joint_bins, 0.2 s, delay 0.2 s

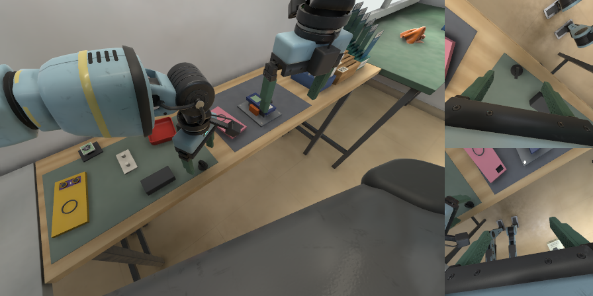R joints 2 134 40 118 126 -75 49, 423 -264 227, 0 0 -100, 0 -100 0, 110. L joints 129 1 -103 88 -80 78 126, 462 -63 64, 0 1 -100, -66 75 1, 90. Torso joints 362. Base. Camera 199 -26 452, 56 -21 -80, -36 -93 0

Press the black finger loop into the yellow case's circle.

128 128 128 128 128 128 128 255 124 128 126 125 126 125 127 115 128 128 128 128
